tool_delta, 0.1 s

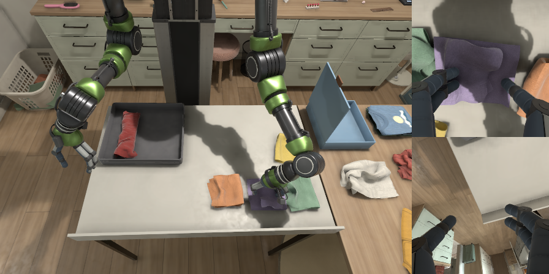R -399 706 348, 2 91 -42, 98 -9 -16, 77, tips 0 -48 145, 12 46 146, -12 46 146. L 252 834 312, 0 100 0, -100 0 -3, 66, tips 0 42 145, 12 -42 147, -12 -41 147. Base. Camera 868, 3 83 55, 100 -3 0

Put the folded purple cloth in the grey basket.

R500500500500500500501t500500500i500500500m500500500 L499492498500500500500t500500500i500500500m500500500 B500500500
